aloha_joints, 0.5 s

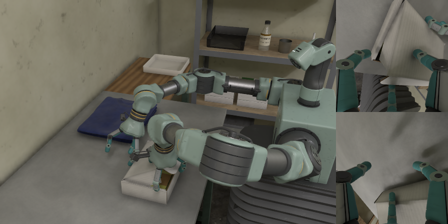R joints 93 0 -90 60 -112 76 17, 637 126 907, 26 36 -90, -87 -30 -38, 104, tips 0 -60 146, 52 30 147, -52 31 147. L joints -39 128 39 120 -77 61 0, 438 233 959, 13 -31 -94, 85 -46 27, 104, tips 0 61 147, 52 -30 147, -52 -30 147. Torso joints 269. Base. Camera 170 1005 1657, 27 -82 -50, -95 -32 1
[-0.684, 2.238, 0.679, 2.087, -1.336, 1.056, 0.008, 0.73, 0.000, 0.061, 0.147, 0.052, -0.030, 0.147, -0.052, -0.030, 0.147, 1.626, -0.001, -1.578, 1.049, -1.954, 1.332, 0.305, 0.73, 0.000, -0.060, 0.146, 0.052, 0.030, 0.147, -0.052, 0.031, 0.147, 0.269, 0.000, 0.000, 0.000]

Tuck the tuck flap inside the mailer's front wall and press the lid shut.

[-0.756, 2.261, 0.675, 2.042, -1.372, 0.965, 0.023, 0.73, 0.000, 0.060, 0.147, 0.052, -0.030, 0.147, -0.052, -0.030, 0.147, 1.625, -0.002, -1.580, 1.048, -1.955, 1.331, 0.303, 0.74, 0.000, -0.060, 0.147, 0.052, 0.030, 0.147, -0.053, 0.032, 0.147, 0.269, 0.000, 0.000, 0.000]
